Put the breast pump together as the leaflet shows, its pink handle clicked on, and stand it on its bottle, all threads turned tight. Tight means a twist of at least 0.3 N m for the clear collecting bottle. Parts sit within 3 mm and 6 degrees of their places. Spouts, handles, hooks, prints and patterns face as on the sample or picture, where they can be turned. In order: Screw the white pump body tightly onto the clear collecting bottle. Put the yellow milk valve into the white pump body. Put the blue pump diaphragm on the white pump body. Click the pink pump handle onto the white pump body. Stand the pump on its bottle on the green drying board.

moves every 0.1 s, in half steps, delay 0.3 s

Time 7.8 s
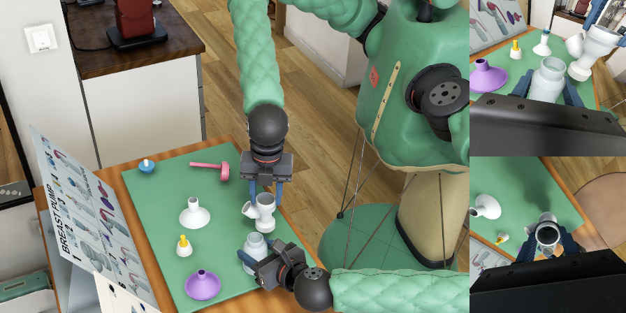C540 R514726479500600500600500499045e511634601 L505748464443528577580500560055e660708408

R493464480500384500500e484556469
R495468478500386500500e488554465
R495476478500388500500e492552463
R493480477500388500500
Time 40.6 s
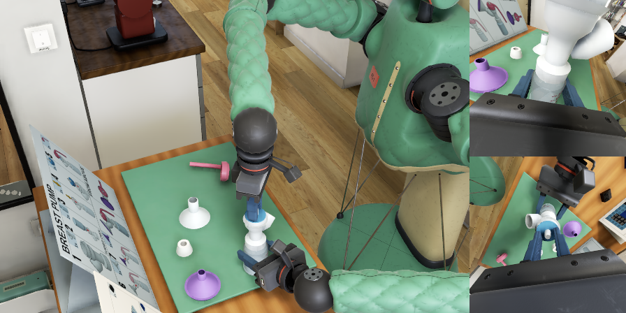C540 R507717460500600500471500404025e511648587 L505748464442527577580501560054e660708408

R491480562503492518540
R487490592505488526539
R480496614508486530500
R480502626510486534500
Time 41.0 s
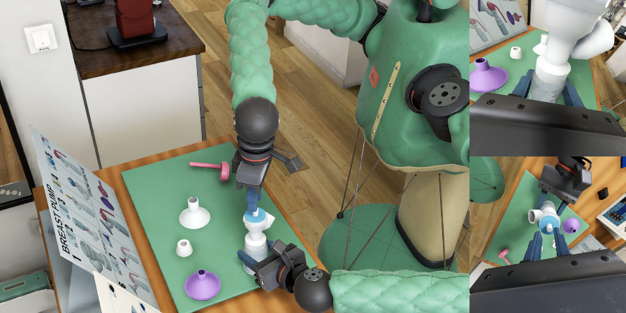C540 R507711462497600500472499404033e512643590 L505748464442527577580501560054e660708408

R480508626511486532500
R481516624511486532500
R480526626513486533500e516450559
R482532620514488532500e521456543
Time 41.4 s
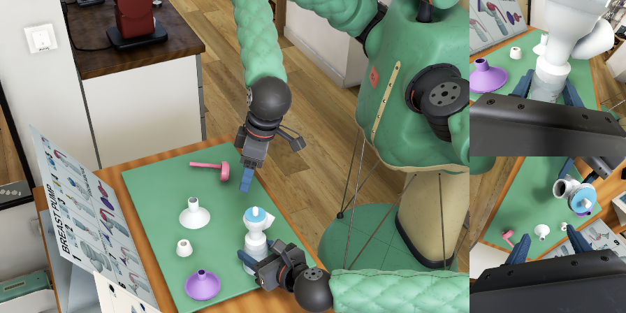C540 R503711484476597504481499402072e512629607 L505748464442527577580501560054e660708408

R483542614515488533500
R483554609515488533500
R484566600517488534500
R484580588517488534500
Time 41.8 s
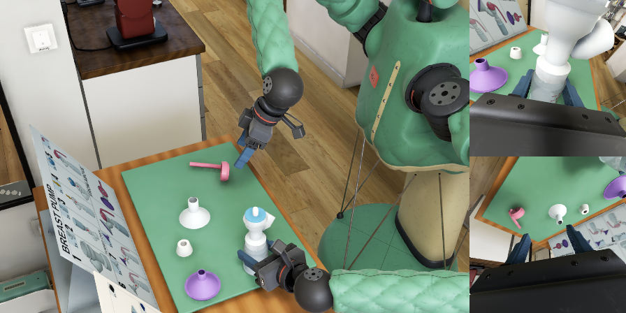C540 R499716510453588508491504400072e515617622 L505748464442527577580501560054e660708408

R488590567517488534500e521510431
R492592549516490531500e514526410
R497572528513494524500e489546426
R499546513508496514500e464556460
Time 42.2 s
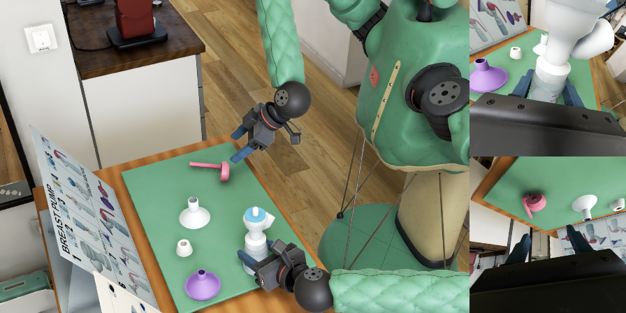C540 R495730530433573512498514401072e520612624 L505748464442527577580501560054e660708408

R500522507503498507500e468542483
hold
hold
hold
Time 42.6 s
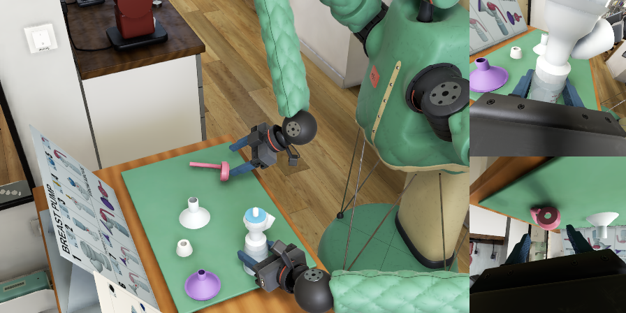C540 R493746537420559514500523403072e519618612 L505748463442527577580501560054e660708408

hold
hold
R493510503
R488520504
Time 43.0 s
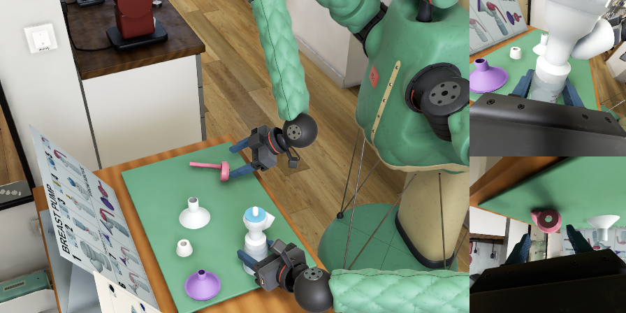C540 R494747537420558514500524403072e518620612 L505748464442527577580501560054e660708408

R485528505e462548493
R485530505e447560503
R485532505e453556500
R488524504502500501500e477538488
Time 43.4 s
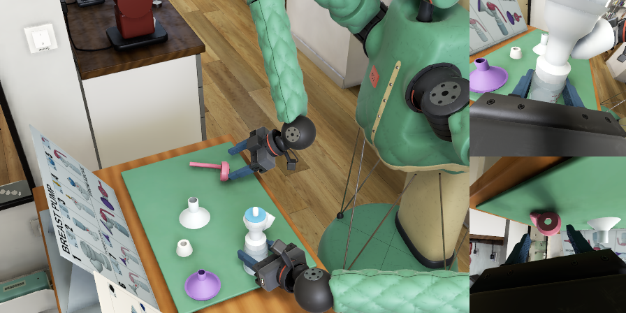C540 R492749537420558514500524403072e516622611 L505748464442527577580501560054e660708408

R496512502e489522487
R502502501500500500500e495514490
Re497508493
R501498503500500500470
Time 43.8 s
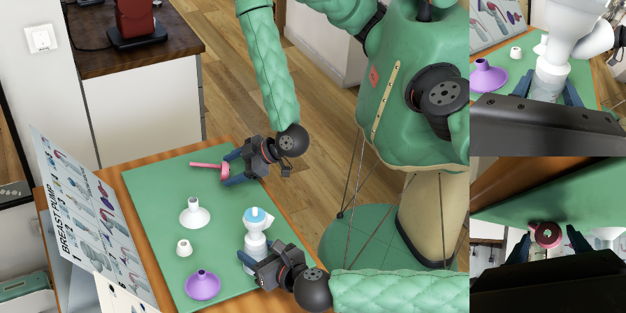C540 R489755538420558514500524403072e508630612 L505748464442527577580501560054e660707408

hold
hold
hold
hold
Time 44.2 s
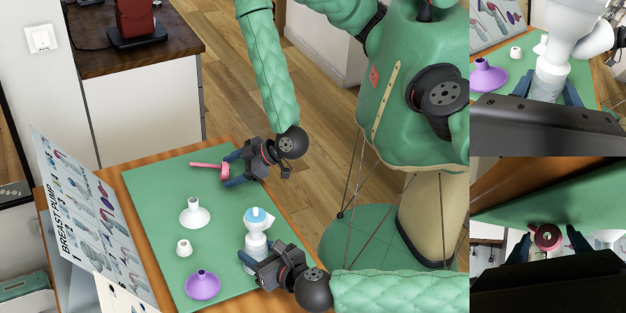C540 R489756538420558514500524403072e508631612 L505748464442527577580501560054e660708408

hold
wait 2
R501482503 L501488503
R502464501 L501480503
R502450501 L501480505500496500500
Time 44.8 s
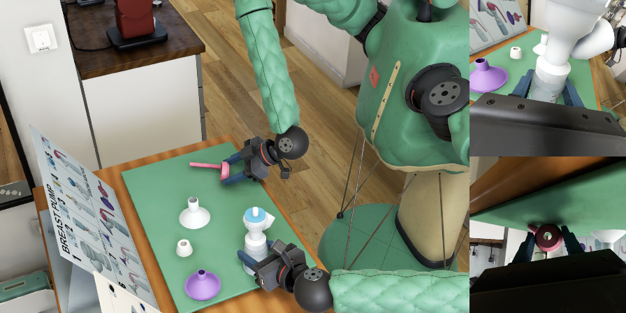C540 R489756538420558515500525403053e508631612 L505748464442527577580501560054e660708408

R503442499505496499500e514474515 L502486508500492500500
R504434493522480495500e525462517 L503490514500488500500
R507430485541462490500e530458516 L503490518500486500500
R508422475557446487500e536454514 L502492527500482500500
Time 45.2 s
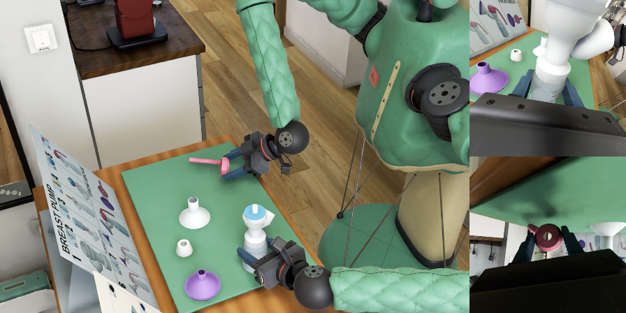C540 R489751538420558514500525403053e509627615 L505746464442527576580500561054e661707408

R511422467562440486500e535458512 L505494534500482500500
R511424458567434486500e534464506 L506496536500480500500
R514430450568432487500 L504498535498480499500
R516436442569430490500 L503500534498480499500
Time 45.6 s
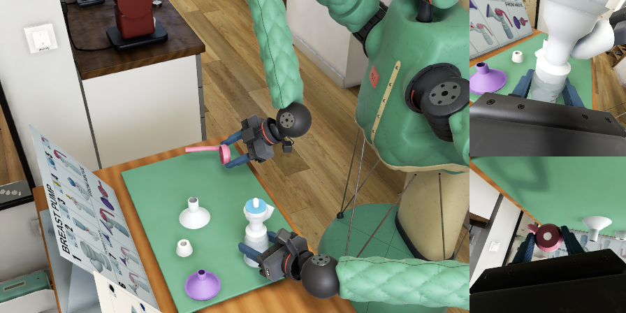C540 R490736534421560510525548416053e516617620 L505745467434527570573500568054e664705409

R518444439565432492500 L502502524500482500500
R519454441561436495500 L501506517501486503500
R518462443556440496500e515500472 L502510508499492502500
R518466443552442499500e512504468 L501514505
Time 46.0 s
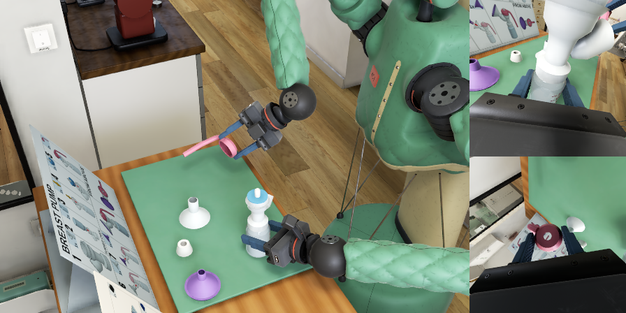C540 R492722524423564503560574468053e523609622 L506745474425528560562500578054e666703410

R520470440552442499500e509508466 L501508503
R521472433556436501500e505514461 L501502503
R524474426560428501500e503518455 L501498503500500500500
R527476420563424503500
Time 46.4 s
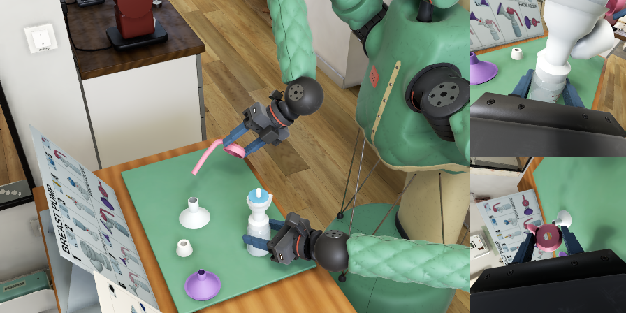C540 R496714511425566497563572528053e527608618 L506748476421527555557501582054e666703410

R528480419566420507500
R527486420563420508500
R525490427558426509500
R524492437550432509500e501528452
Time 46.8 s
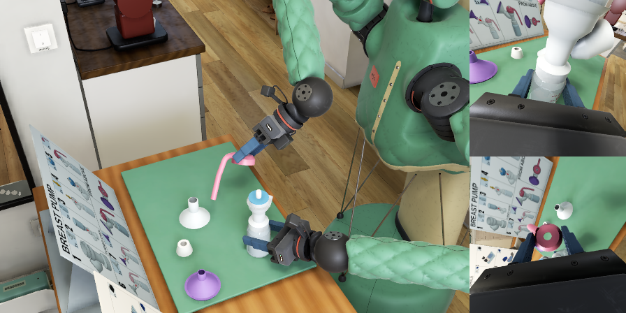C540 R501709495428569489534548581053e529609611 L506748476421527554557501582054e666703410

R520494451535452507500e505522456
R514496464517478503500
R511498478506492501500
R505498491
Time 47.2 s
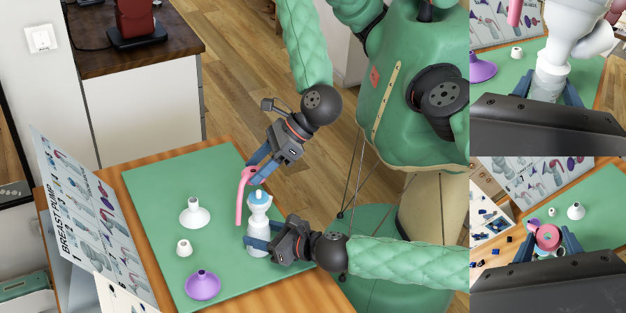C540 R506707479432571482483509598053e529614603 L506748476421527555557501582054e666703410

hold
hold
R502498504
R505510503
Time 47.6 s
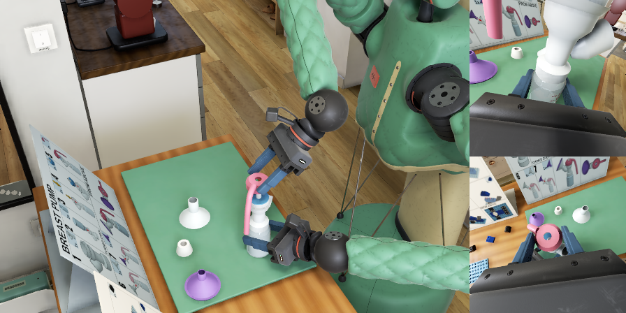C540 R508707473433572481472500596053e531615599 L506748476421527555557501582054e666703410

R505524503
R503534502
R501536503
R501532503
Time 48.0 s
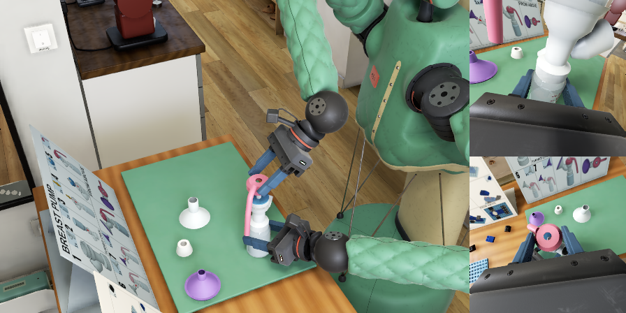C540 R508709473433572480472500596053e530615599 L506748476421527555557501582054e666703410

R502524504500500500500
R502522504
R501520503
R502522504
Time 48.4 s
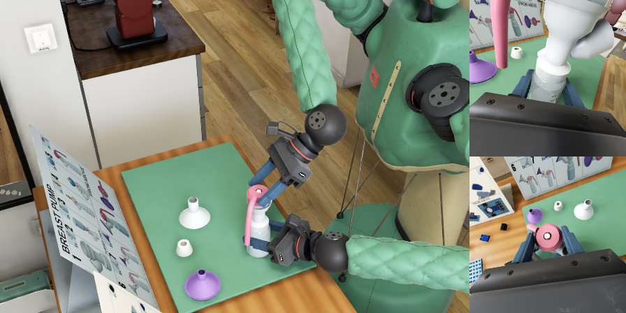C540 R508717473433572481472500596053e529618596 L506748476421527555557501582054e666703410

R501530503
R502532501
R501530503
R501522503
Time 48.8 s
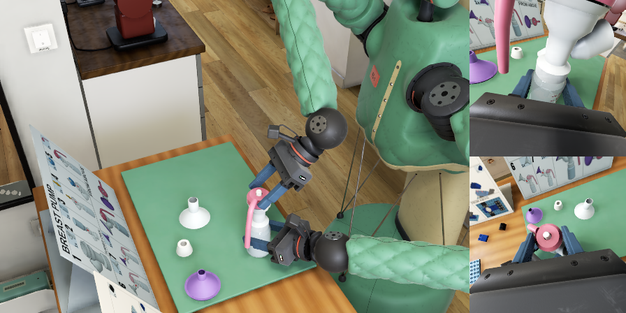C540 R508718473432571480472500596053e529619595 L506748476421527554557501582054e666703410

R501512503
R502502504e495510492
R502494504e497506493
Re497508493
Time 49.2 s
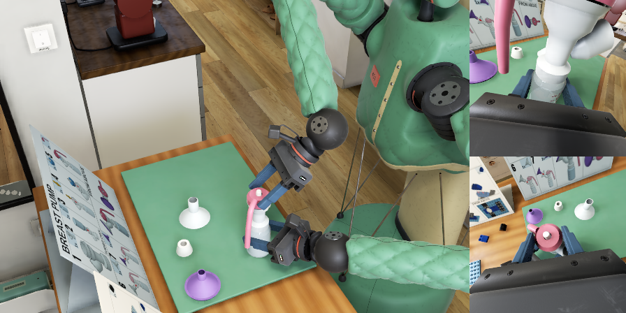C540 R508718473431570480472501596053e529619594 L506748476421527554557501582054e666704410

R502494504
R502494504
hold
R502494504
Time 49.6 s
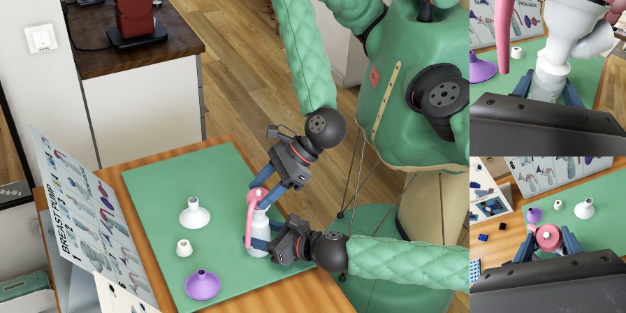C540 R508718473433572480472500596053e529619595 L506748476421527555557501582054e666703410

R502486504
R502482504497502501500
R502492504
R502510504
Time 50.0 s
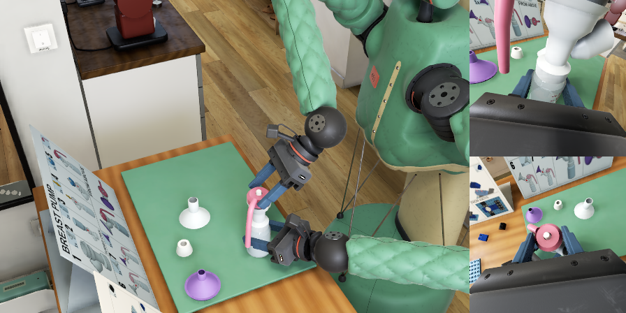C540 R508718473433572481472500596053e529619596 L506748476421527555557501582054e666703410

R502520501
R502524501
R502526504
R502534504
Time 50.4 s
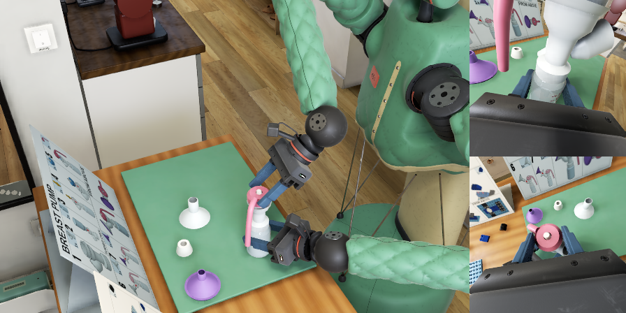C540 R508718473433571480473501596053e530618596 L506748476421527555557501582054e666703410

hold
hold
R501524503
R502512504
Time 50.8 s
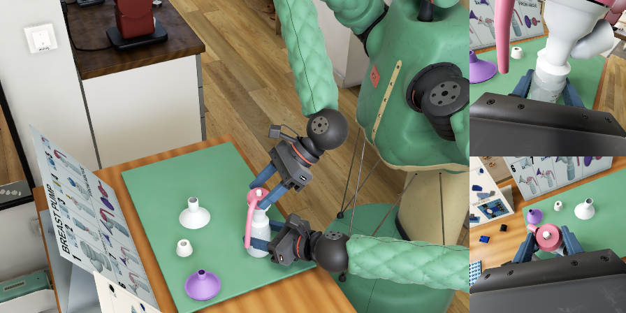C540 R508718473431569479473502596053e530619594 L506748476421527554557501582054e666703410

R502502504
R502494504
R502492504
hold
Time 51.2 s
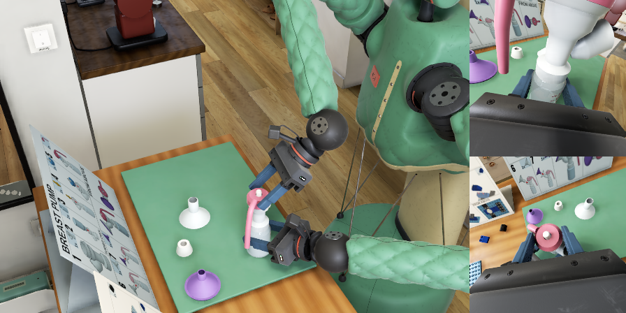C540 R508719473431570480473502596053e530619594 L506748476421527554557501582054e666704410

hold
R504492505500500500514
hold
hold
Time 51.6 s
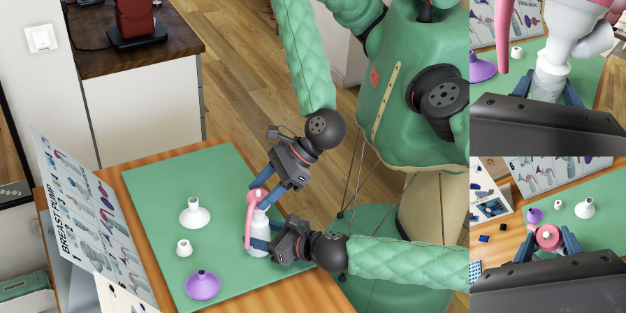C540 R508719473433571480473501596053e529619595 L506748476421527555557501582054e666703410

hold
R503496502
R513486505
R527472509e515490495
R538460514
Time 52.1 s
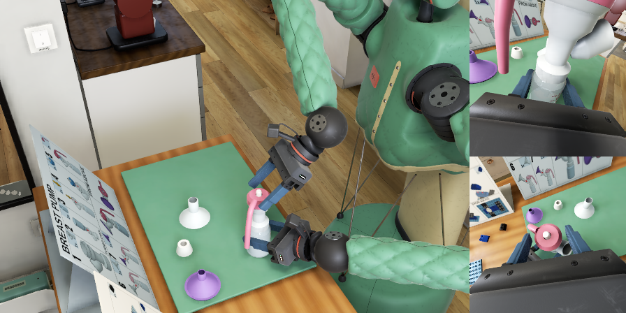C540 R508718473433571480473501596067e529619596 L506748476421527555557501582054e666703410

R544456520 L501496503
R538464525502500497500 L501490503
R532474533503498495500 L501480503
R527484540504498493500 L498466503496500502500
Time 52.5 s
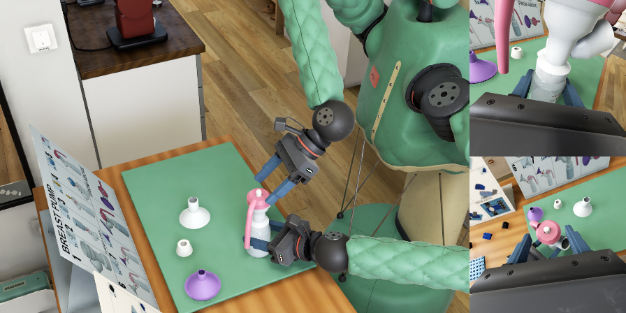C540 R513713474433571480473501596067e532615597 L506748476421527555557501582054e666703410

R525488548505498491500 L497454505489502510500
R528490559505498491500 L490444508472508527500
R529492571505496491500 L478436513453514544500
R534496591507496488500e481486559 L459430522431518561500
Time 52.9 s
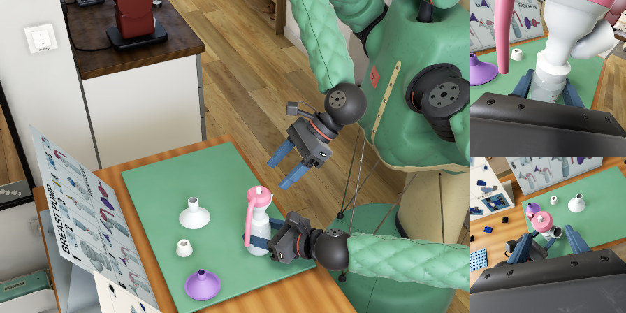C540 R520708480435574481472500596067e533611603 L506746476421527554557501582054e667702410

R536498608508496486500 L443428529417518572500
R536500615508494486500 L424430538410518579500
R531504607508494486500 L413438544409514578500
R526506585509494485500e469506559 L406450548409510578500e387544490
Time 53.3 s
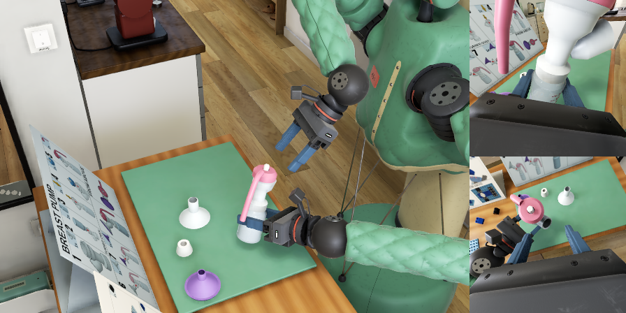C540 R526707495441579482470498595067e529607615 L502734478418521554557543570054e665704409

R520504563508496486500 L407460549412506576500
R512502535506498490500 L431474540434502556500
R506500513 L461486526459498534500
L475486518471498525500
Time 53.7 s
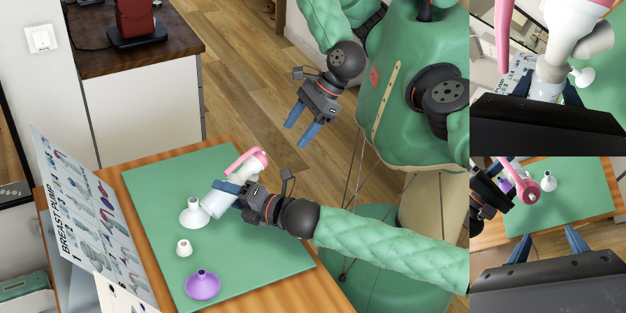C540 R532708516450585484465496594067e524605633 L484722485416509553520597515054e646713407

L475490518473498521500
R502498504500498500500 L472494520473498521500
R500498504 L470490522470498522500
L465492523465496528500
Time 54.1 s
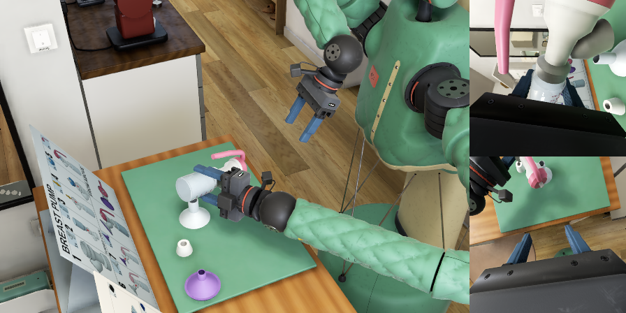C540 R534708520454588486464495593067e522606636 L473719490414501552488597478054e633712406

L457492525457496533500
L458496524467496524500
L464498521485498510500
L482496515
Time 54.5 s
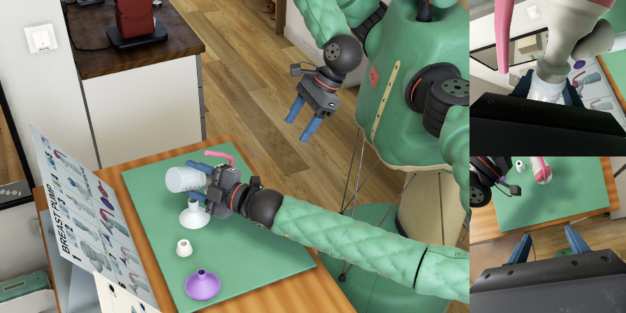C540 R533708521454588486463495593067e522606637 L466718494414498551472586457054e624708407

L495494509500500500500
hold
hold
L503510507
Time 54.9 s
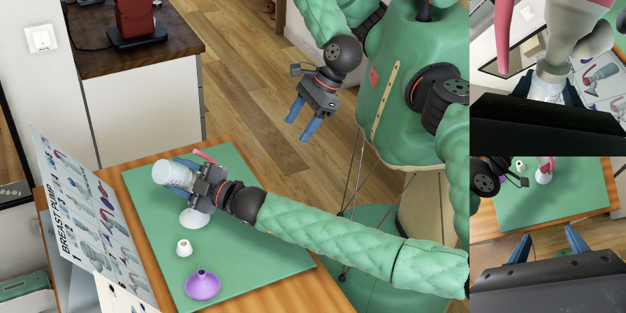C540 R533708520454588486463495593067e522606636 L458719497413496550464575444054e615706408

L502522508
L503528507
L503528507
L503524507
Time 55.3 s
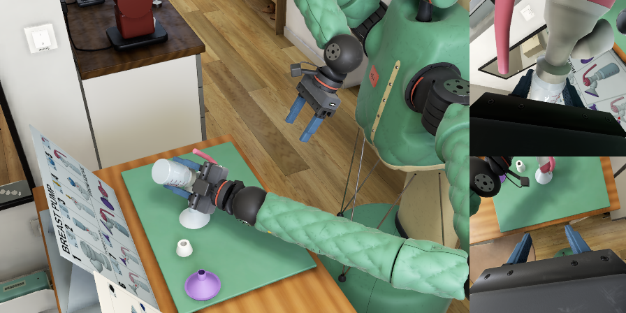C540 R534708520454588486463495593067e522606636 L459719497413495550464575444054e615706408

L501522505
L501524505
L501528505
L501530505e489514503
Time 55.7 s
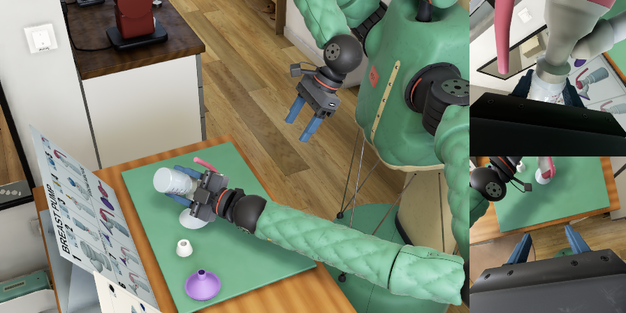C540 R533708520454588486463495593067e522606636 L459726497413495550464575445054e614710408

L502526504e492510502
L501528505
hold
hold
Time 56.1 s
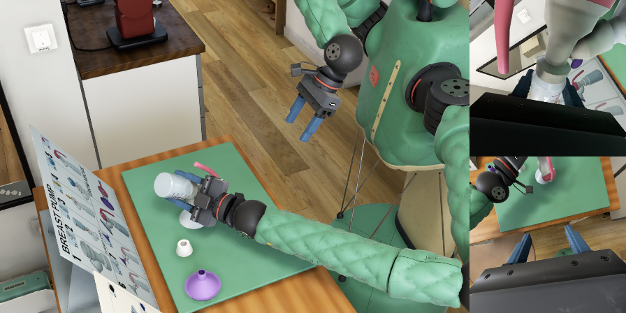C540 R534708520454588486463495593067e522606636 L459729497413495550464576445054e614712408

L501510505
L502490504497498501500
L503466499497496501500
R505494503500500500500 L505442487499492502500
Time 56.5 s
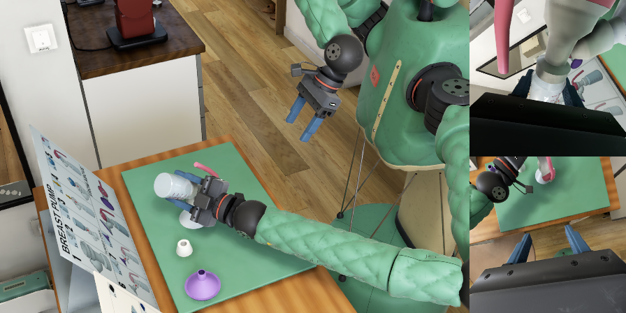C540 R534708520454588486463495593067e521607636 L459729497413495550464576446054e613712408

L514430462499484502500
L517436433499476502500
L520450405500472500500
L521462384500472500500
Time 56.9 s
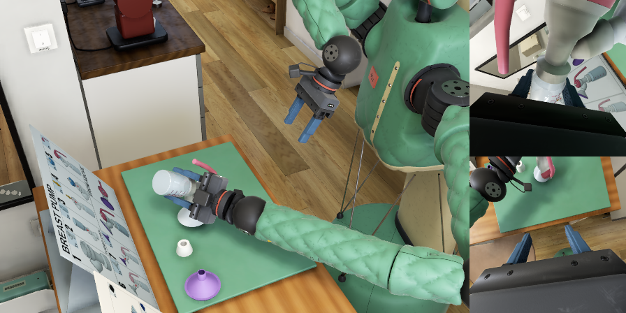C540 R533709520454588486463495593067e522607636 L458724495412495548466575444054e615708408

R499498502 L524472370500474500500
L525480368500474500500
L526486371500474500500
L526488375500474500500
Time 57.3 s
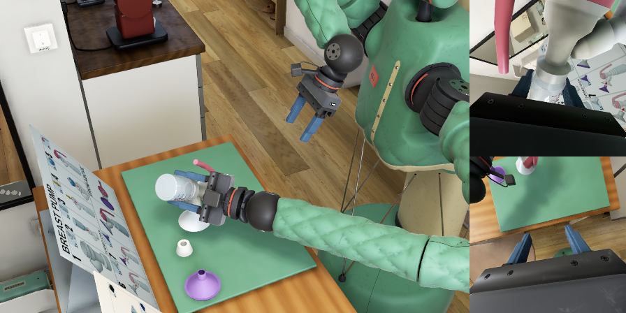C540 R534708520454588486463495593067e522606636 L462714476405495531476575438054e628700407

L521494398500480500500
L515496432
L508496467500496500500
L503496490
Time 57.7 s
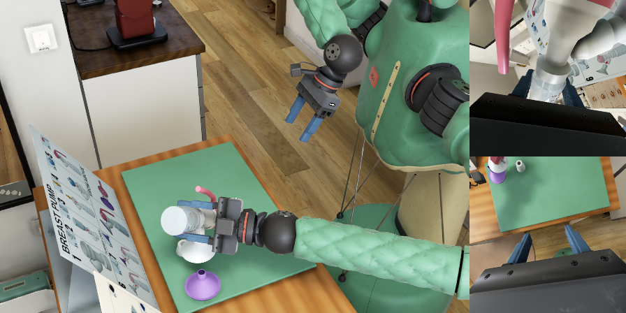C540 R534708520454588486463495593067e522606637 L467712448401495513488575435054e642703406

hold
hold
hold
hold
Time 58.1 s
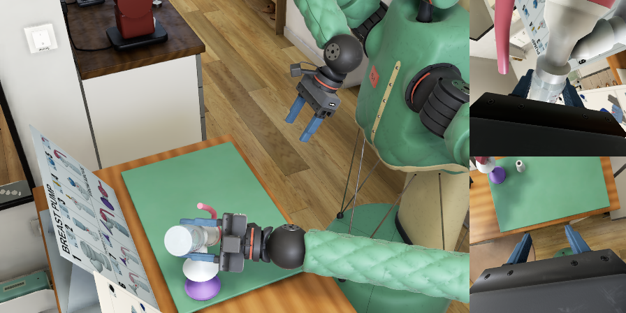C540 R534708520454588486463495593067e522607637 L469712439400495508491575434054e646704407

hold
L503492507
hold
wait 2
L500506500503500499500
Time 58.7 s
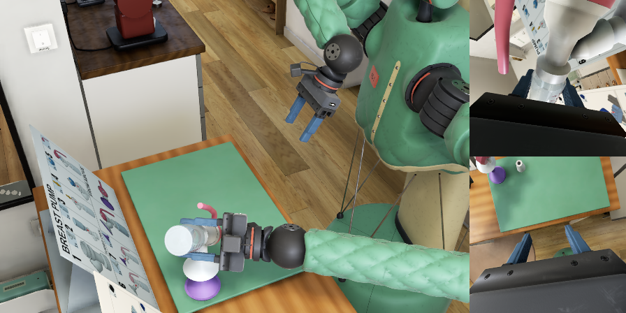C540 R534708520454588486463495593067e522606637 L469712439400495508491575434054e647704407

L501518498
L501532498
L502538501
L501538505
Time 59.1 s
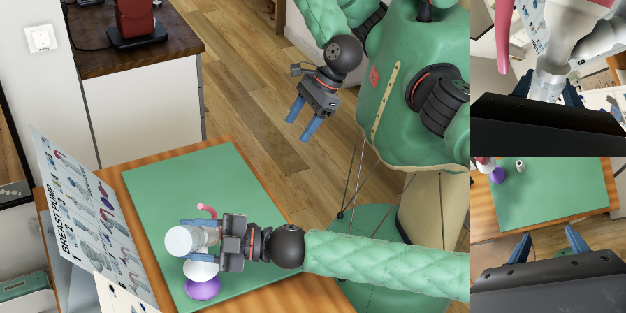C540 R534708520454588486463495593067e522606637 L469713439400495508491576435054e646704407

L501538505
L502530504
L502524504
L502520504
